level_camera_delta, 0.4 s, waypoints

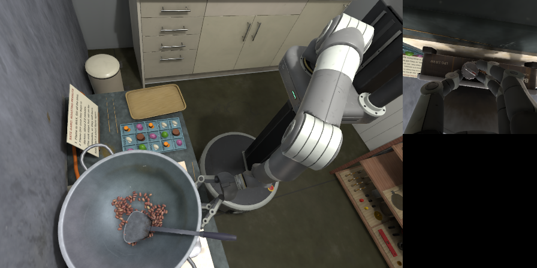R 134 885 215, -88 41 -23, 29 9 -95, 28, tips 0 -27 180, 30 22 178, 0 25 180, -30 114 166. Base. Camera 950, 16 86 49, 98 -18 0

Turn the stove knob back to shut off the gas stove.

R496504506433498479485t500519495i500483493m500487496r500499500 B501500500
